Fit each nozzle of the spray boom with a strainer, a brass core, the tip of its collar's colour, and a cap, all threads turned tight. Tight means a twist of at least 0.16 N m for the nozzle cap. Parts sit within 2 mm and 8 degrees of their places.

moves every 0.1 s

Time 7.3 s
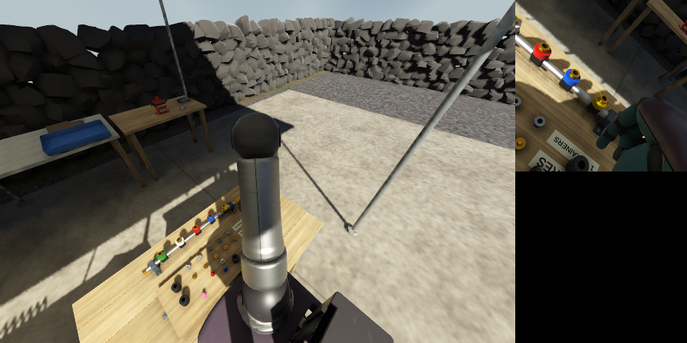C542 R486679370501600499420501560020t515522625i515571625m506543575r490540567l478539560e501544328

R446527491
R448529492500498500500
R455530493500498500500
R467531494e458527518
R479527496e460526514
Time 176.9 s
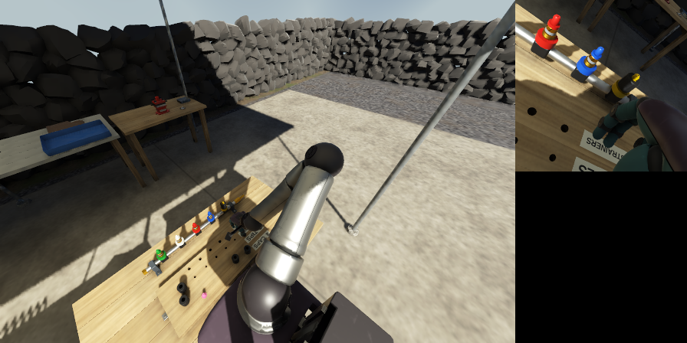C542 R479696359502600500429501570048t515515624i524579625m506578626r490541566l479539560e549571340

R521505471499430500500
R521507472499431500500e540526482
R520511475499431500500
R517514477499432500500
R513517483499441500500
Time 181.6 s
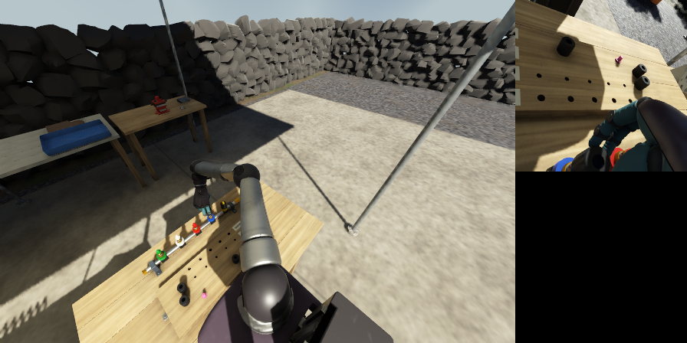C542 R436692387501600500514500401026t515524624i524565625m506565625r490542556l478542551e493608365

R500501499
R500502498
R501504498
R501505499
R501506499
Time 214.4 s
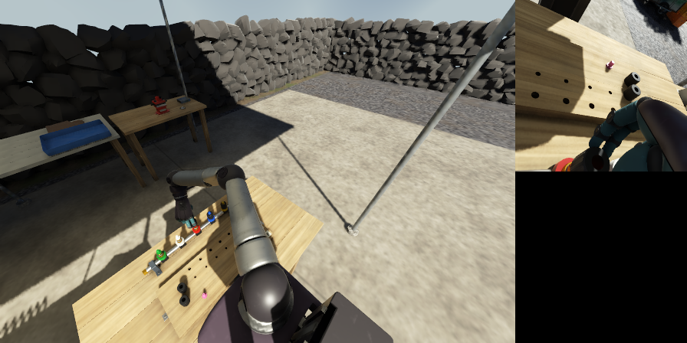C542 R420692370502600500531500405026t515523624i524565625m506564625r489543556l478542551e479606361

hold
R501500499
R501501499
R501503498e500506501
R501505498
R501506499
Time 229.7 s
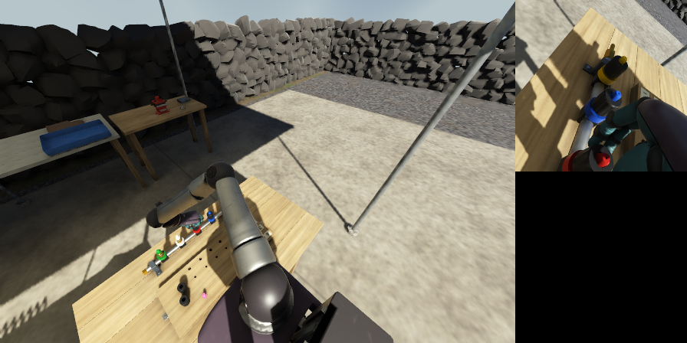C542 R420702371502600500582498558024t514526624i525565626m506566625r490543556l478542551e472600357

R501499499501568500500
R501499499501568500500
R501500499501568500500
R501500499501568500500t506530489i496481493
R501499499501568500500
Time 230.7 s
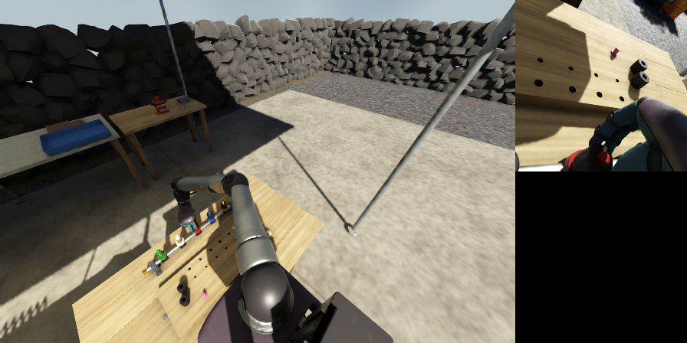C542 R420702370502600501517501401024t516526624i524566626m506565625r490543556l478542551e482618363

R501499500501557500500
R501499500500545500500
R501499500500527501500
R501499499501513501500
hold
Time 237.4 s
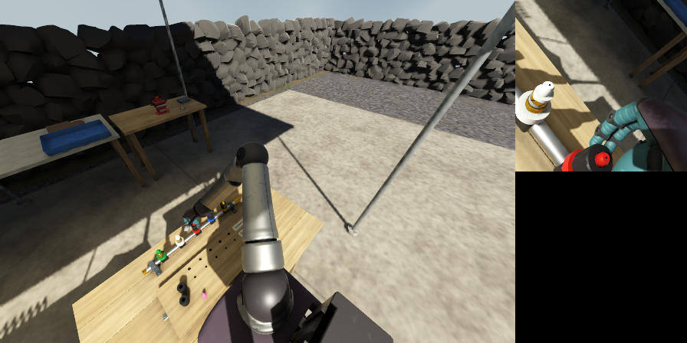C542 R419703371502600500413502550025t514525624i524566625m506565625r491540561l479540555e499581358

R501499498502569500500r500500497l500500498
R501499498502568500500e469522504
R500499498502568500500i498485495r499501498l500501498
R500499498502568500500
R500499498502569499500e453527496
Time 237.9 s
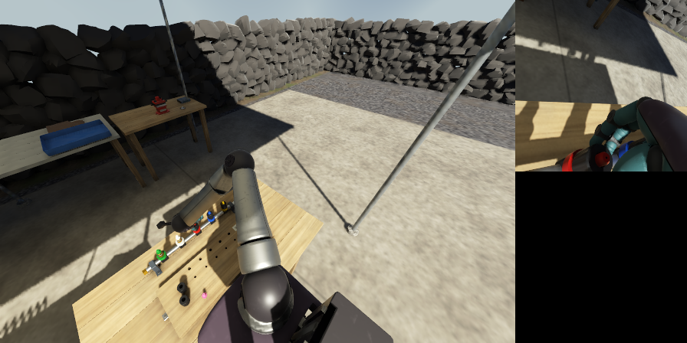C542 R420702371501600500495500600025t514525624i524566625m506565625r490541558l479541552e488589360

R500499499502569499500r500501499l500501499
R500499499501569499500
R500499499501568500500
R499499499502568500500t506531489r500501499l500501499e472534495
R500499499502568500500
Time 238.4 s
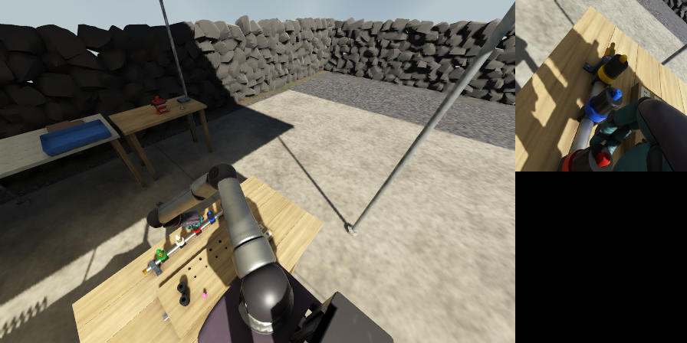C542 R420702371501600501582499558025t514526624i524566625m505565625r490542556l478542551e473601358

R500499499501569500500
R500499500501569500500
R500499500501569500500
R500499500501569500500
R500499500501569500500
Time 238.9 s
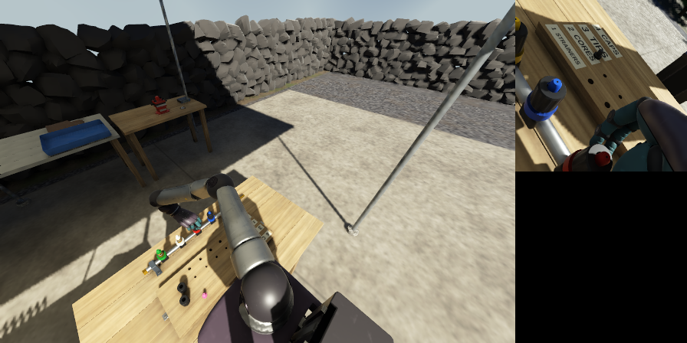C542 R420702370502600501592499462025t515525624i524566625m505565625r490542556l478542551e470614358

R500499501501569500500
R501499501501568501500
R501499501501569501500
R501499501501569501500
R501499501500569501500
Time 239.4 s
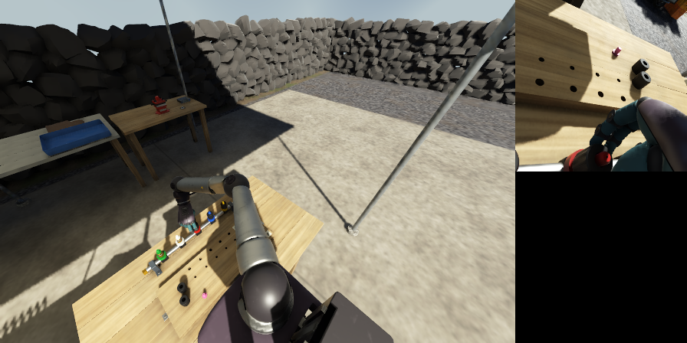C542 R420703370502600502518501402025t514525624i524566625m505565625r490542556l478542551e483619363

R501499500500569501500
R501499500501568501500e569496509
R502499500501559501500
R501499500500546502500
R501499500500528502500t511530489i498485495r500501500
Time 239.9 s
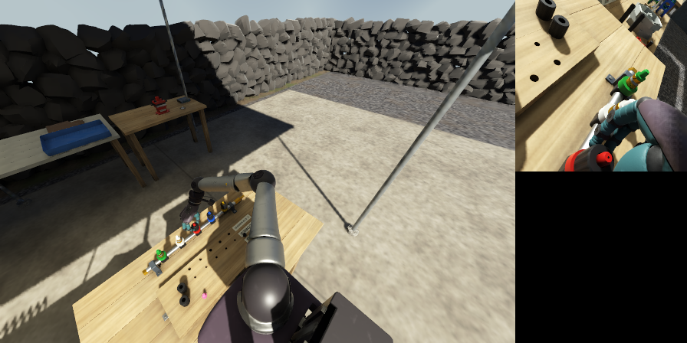C542 R420703370503600500439502421024t508526624i524565625m505566625r490542556l478542551e508618366

R500499500500515501500
Rt515530489i497485495
hold
hold
Rt516531489
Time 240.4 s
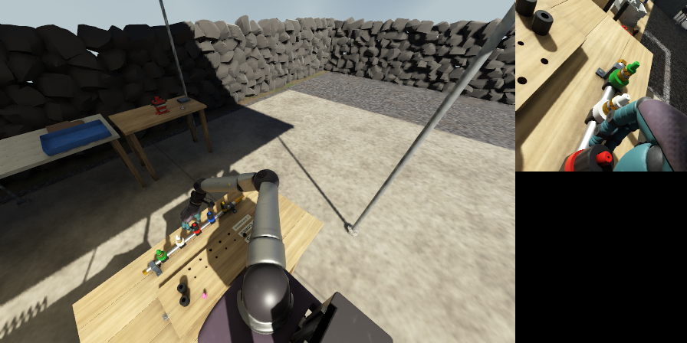C542 R420703370502600500433501426024t509526624i524565625m505566625r490543556l478542551e511617366

Rt509516497i498492498m500492498
R500498500t499500500i500499500m500499500
Rt499498500i500502500m500502500
R500498500t500496500i500504500m500504500
R500497500t503490500i500511500m500510500r500499502l500499501
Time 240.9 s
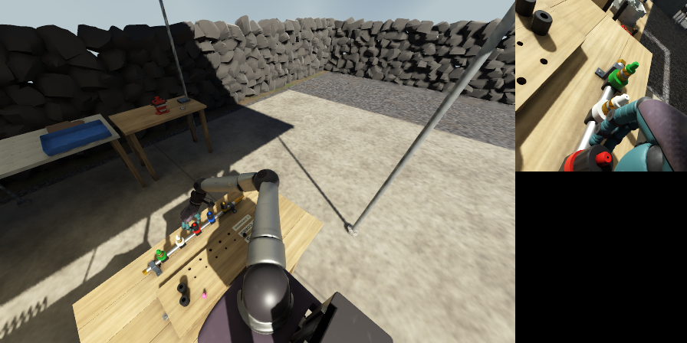C542 R420703370502600500433501426031t508523624i524568625m506570625r490543556l478542551e511617366

R500495500t505489500i499513500m500512500r500498504l501498505
R500492499500494500500t505493500i499508500m501507500r500499503l500498503
R501489499500483500500t504498500r500499506l501498505
R500485497500468500500r500499505l500499504
R501481494500452500500t502501500l501499504
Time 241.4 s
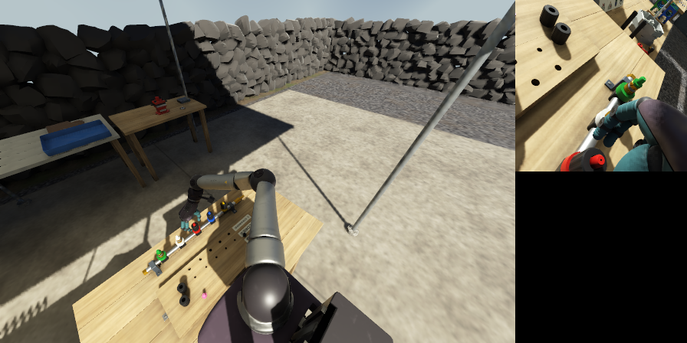C542 R420699370502600501452502412049t514515624i523578625m507579626r490540564l478539557e508616366

R501480488499440500500
R502480481499434499500r500500502l501500502
R502484476498433499500l500500501
R503489472498432499500
R503495470499432499500
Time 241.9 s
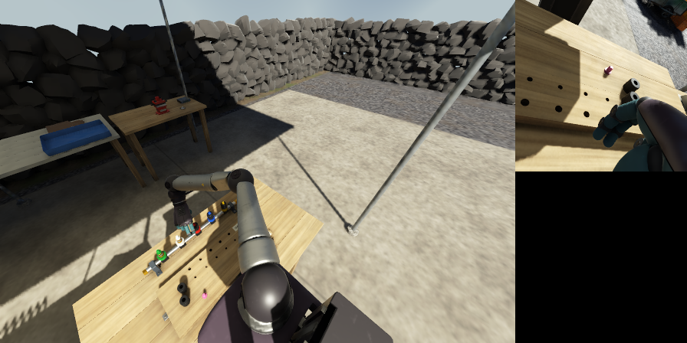C542 R421692362501600501544500410048t515515624i523578625m507579626r490540566l479539560e487614364

R503499469499432499500
R504501468499432499500e460477484
R504502469499432499500
R504502469499432499500
R504502469499433499500
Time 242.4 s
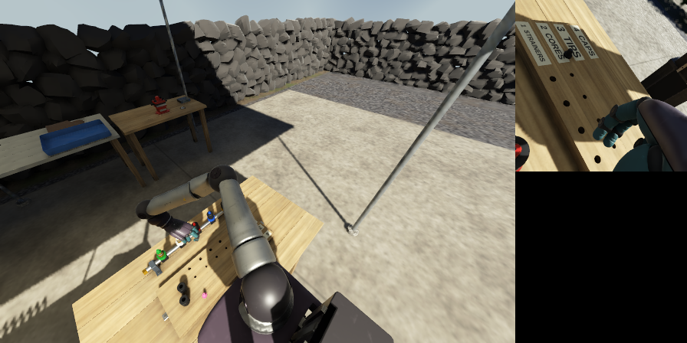C542 R422692349501600501599499489048t515515624i523578625m507579626r490540566l479539560e473604358

R504503469499433499500
R504503469499433499500
R505503469499433499500e491481491
R505502469499433499500e496481493
R504502470499433499500e499481494
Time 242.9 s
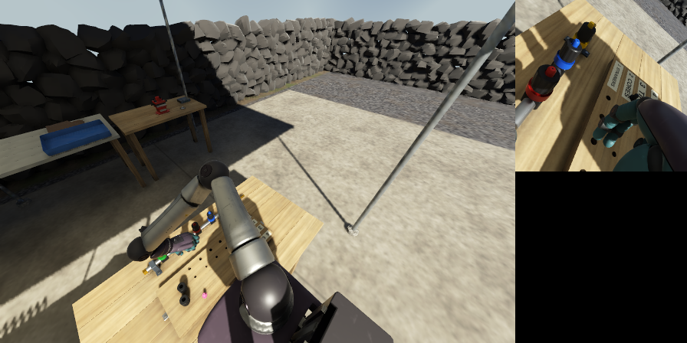C542 R423694336502600501564498577048t515515624i523578625m507579626r490540566l479539560e467596354

R504502470499433499500e502479495
R504502469499433500500e507479497
R505502469498433500500e512478498
R505503469498433500500e516479499
R505502469498433500500e521479500
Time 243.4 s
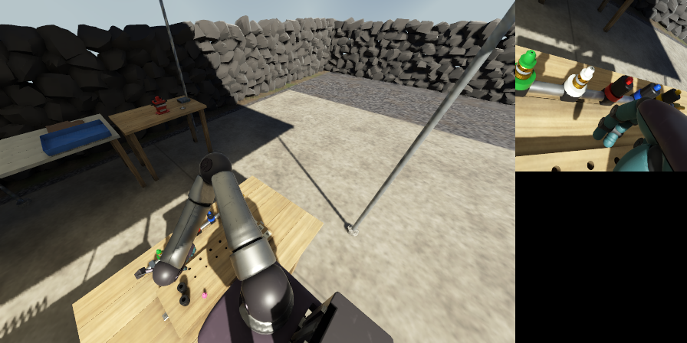C542 R424696323502600501470500595048t515515624i523578625m507579626r490540566l479539560e470587352

R504502469499433500500e526480503
R504502469499433500500e530481504
R504502469498433500500e533481504
R504502470498433500500e533482503
R505502471498432500500e528484500
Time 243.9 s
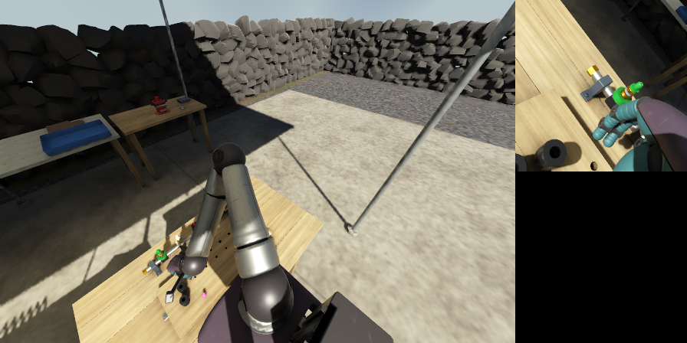C542 R425697310503600501404502527048t515515624i523578625m507579626r490540566l479539560e481578353

R505503471498432500500e520488500
R504504472498433500500e510493499
R504505472498433500500
R503508474498433500500
R503511475498433500500
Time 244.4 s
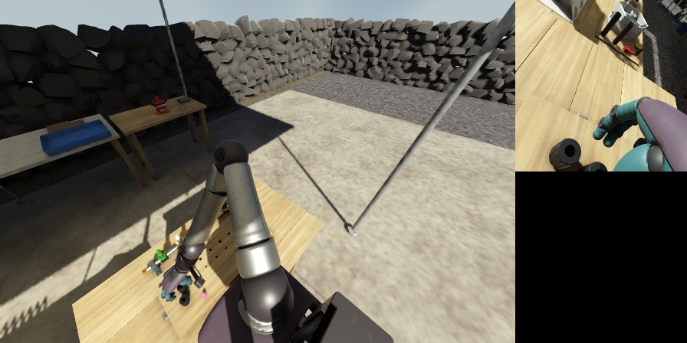C542 R427699297502600501426502433048t515515624i523578625m507579626r490540566l479539560e484575352

R502515480498439500500
R501517486498450500500
R500515492499465500500
R501512496
R501508498
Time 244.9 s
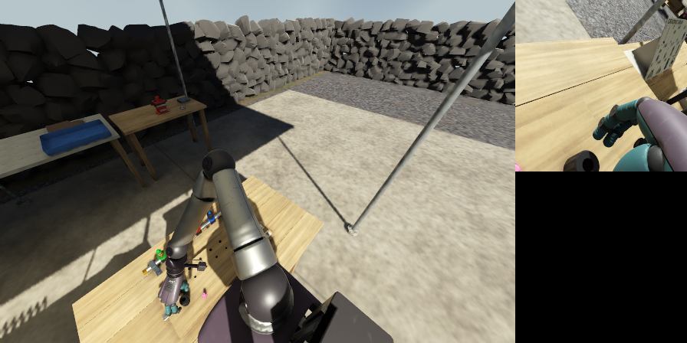C542 R428705292502600501476501403048t515515624i523578625m507579626r490540566l479539560e473584352

hold
R500501500500500500500
hold
hold
hold
R501506500t500505500i500495500m500495500
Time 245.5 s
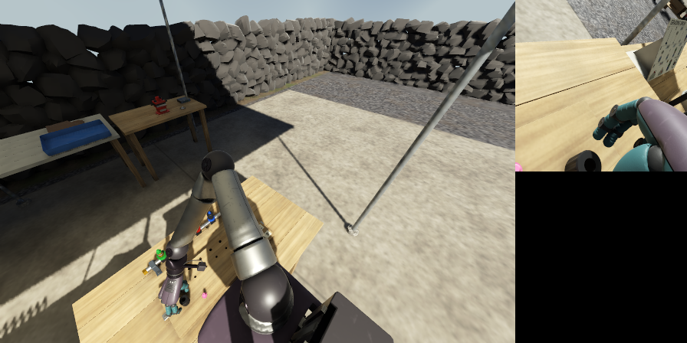C542 R427706292502600501476501403048t515515624i523578625m507579626r490540566l479539560e472585353

R501513500
R502515500i500495500m500495500
R501511500t500504500i500495500m500494500
R501506500i500495500m500495500
Rt500503500i500495500m500494500
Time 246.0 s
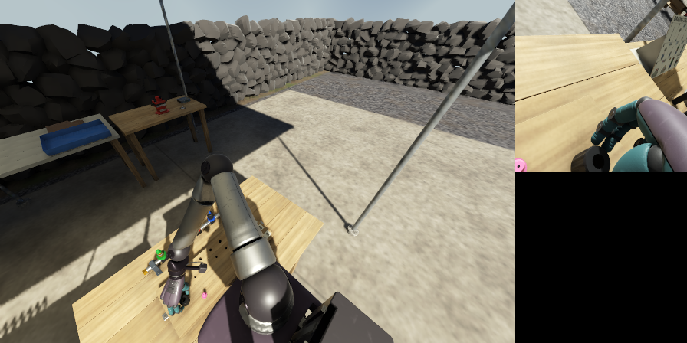C542 R428711292502600501476501403034t515521624i523571625m507570626r490540566l479539560e471589353

Rt500503500i500495500m500494500
Rt500503500i500495500m500494500
Rt500499500i500495500m500499499
R501499500t500501500i500499500m500498499
R501495500t500509498i500498499m500496498r500500499l500500499
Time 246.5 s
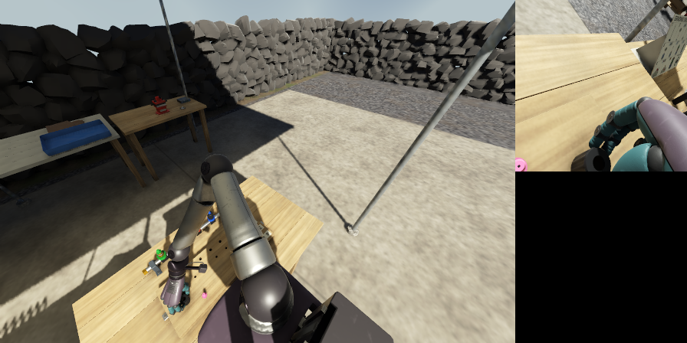C542 R428711292502600501476501403030t515520624i524565626m507566625r490540566l479539560e471589354

R501489500500499500500t501516497i499496499m499493498r500500497l501500497
R500480500500495500500t502519496i499493498m499491497
R498473503500491500500r500500497
R491465510499484500500t501517496i499491497m500490496r500500497l501501497
R483462520499479500500
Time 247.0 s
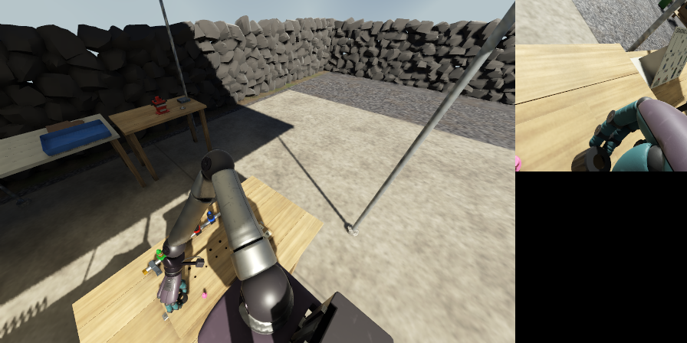C542 R426703293502600501485501401026t516524624i524566625m506565625r491540562l479539556e473583352

R472465531499476499500r500500497
R463472541500475499500i499492498m500490497r500500497l500500498
R458478546500474499500
R456481549500474500500r499501497l500500498
R455482549499474500500
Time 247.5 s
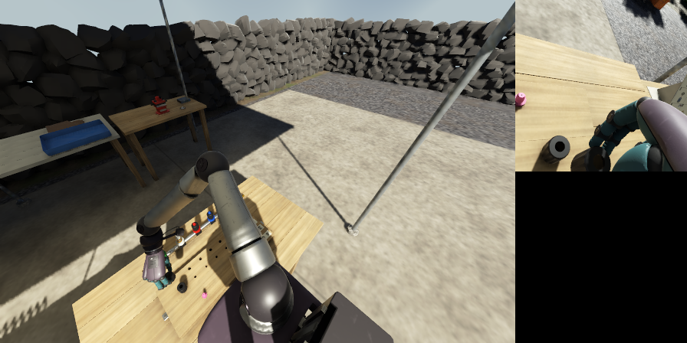C542 R411691310502600501522500402026t515523624i524565625m507565626r491540558l479540553e468584350

R455484550500474500500
R455485550500474500500r500501499l500501499
R456489549500475500500
R464500541500479499500
R473512531500483499500r500502499l500501499
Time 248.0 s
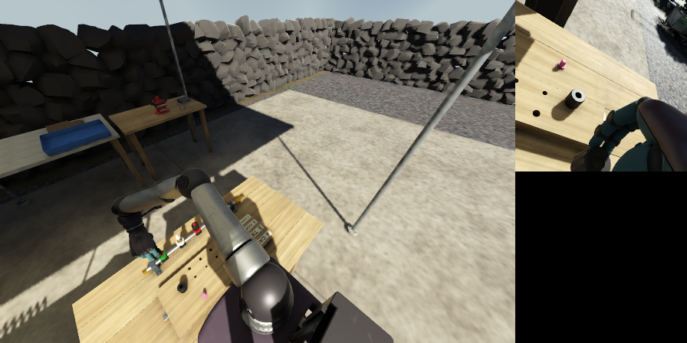C542 R392686331502600500556499417026t515523624i524565625m507565626r490541557l479541551e452597344

R485518518
R493518509501495500500
R499512504
hold
hold
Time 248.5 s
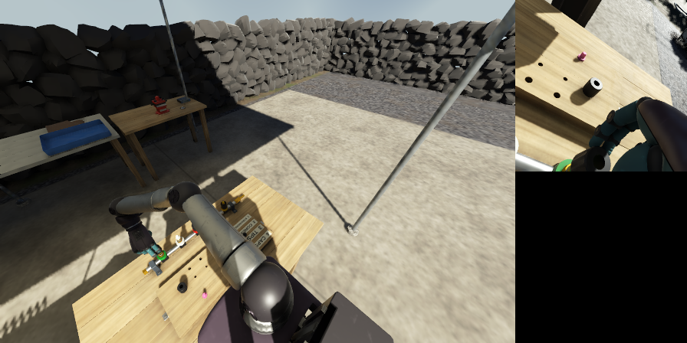C542 R388692336502600500563499422026t515523624i524565625m507565626r490543556l478542551e446606340

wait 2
R501499499
hold
R501501499
R500502500
R501504500
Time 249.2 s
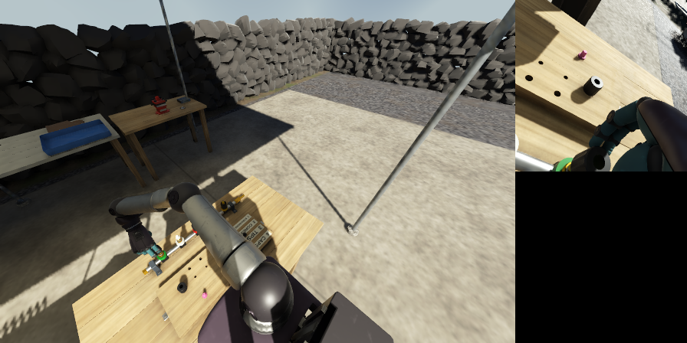C542 R387693336502600501563499422026t515523624i524565625m507565626r490543556l478542551e445607339

R501505500
R502507500
R502507500
R502507500
R501506500
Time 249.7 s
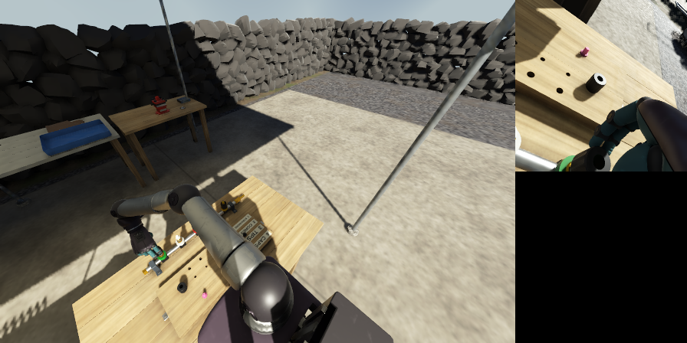C542 R387696336502600500563499422026t515523624i524565625m507565626r490543556l478542551e445609339

R501506500
R501506500
R502506500
R502506500
R502507500
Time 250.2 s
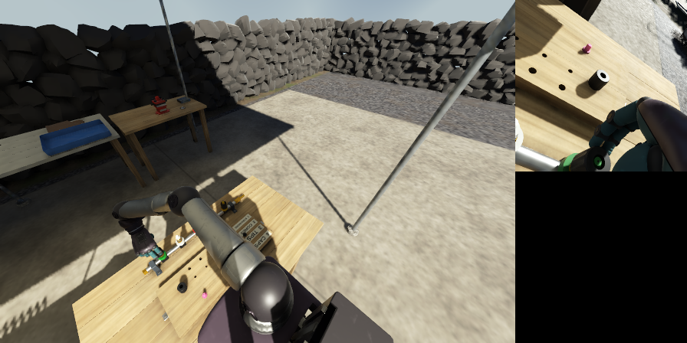C542 R387699336502600500563499422026t515523624i524565625m507565626r490543556l478542551e444611339

R502507500
R502505500
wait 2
R501502499t501520495i498490498m499488495
Rt502529490i498486495m499484492
R501502499500503500500t502530490i498485495m499483492
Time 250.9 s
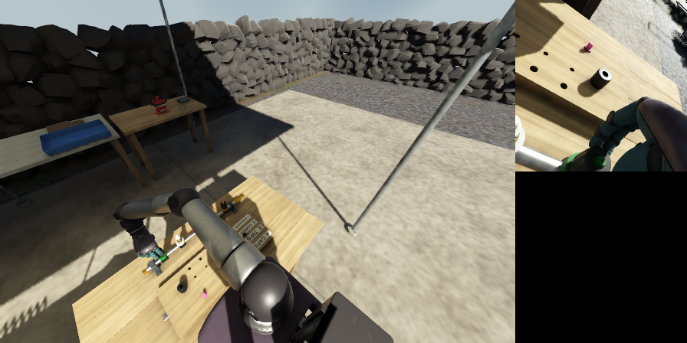C542 R387700336502600501563499422026t515524624i524565625m507565625r490543556l478542551e444612339

R501502500500508500500t502532490i498485495m499483493
R501502500500518501500t502531489
R500502500501529501500
R500502500501544501500
R500502500501557500500
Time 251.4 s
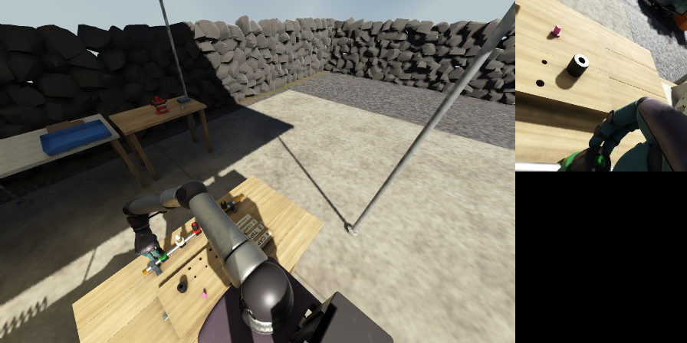C542 R387700336502600501529501404025t515524624i524565625m507565625r490543556l478542551e449609344

R500502500501565500500
R500502500501568501500
R500502500501569501500
R501502500501570501500
R501502501501570501500
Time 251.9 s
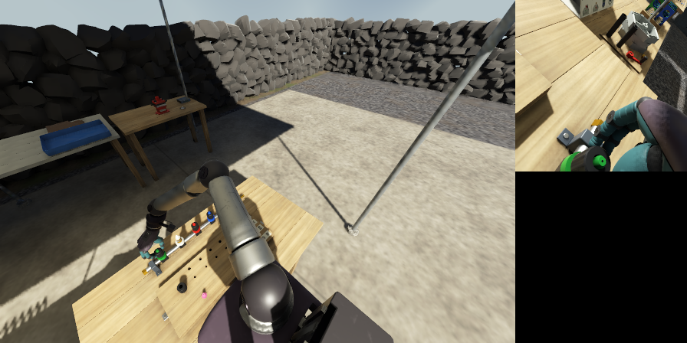C542 R386700336503600501437502423025t515523624i524564625m507564625r490543556l478542551e467595354

R501502501501570501500
R501503500501570501500
R502503500501570501500t504532489
R502503500502570501500
R503502501502569500500e441464426
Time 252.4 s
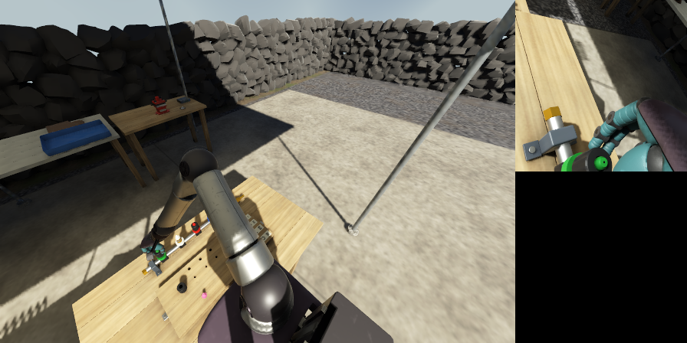C542 R386701336502600499401502513025t514523624i524563625m507564625r490543556l478542551e462576342

R503502501503564500500
R504502501503558500500
R503502501503554500500e456495429
R503502501502551500500t506534488i498488496e469504453
R503502500501550500500t506533489e479510474
